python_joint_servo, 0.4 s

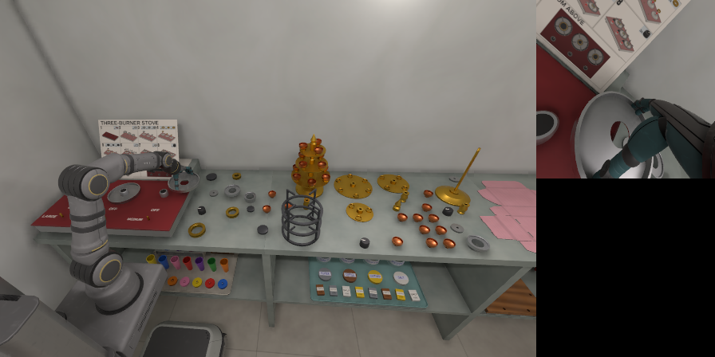R joints 16 15 6 104 -1 27 -2, 542 -69 989, -4 0 -100, 99 -14 -4, 81, tips 15 -15 102, 20 108 93, 3 107 97. Torso joints 533. Base. Camera -298 -568 1678, 78 9 -61, 8 -100 -4
arm.servo_j([0.273, 0.258, 0.110, 1.807, -0.014, 0.474, -0.028])
arm.gripper.move(0.081)
arm.move_thumb(0.015, -0.015, 0.102)
arm.move_index(0.020, 0.108, 0.093)
arm.move_middle(0.003, 0.107, 0.097)
torso.move(0.533)
base.move(0.000, 0.000, 0.000)

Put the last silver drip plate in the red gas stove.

arm.servo_j([0.079, 0.140, 0.070, 1.925, -0.243, 0.493, 0.290])
arm.move_thumb(0.016, -0.027, 0.096)
arm.move_index(0.021, 0.113, 0.089)
arm.move_middle(0.002, 0.113, 0.093)
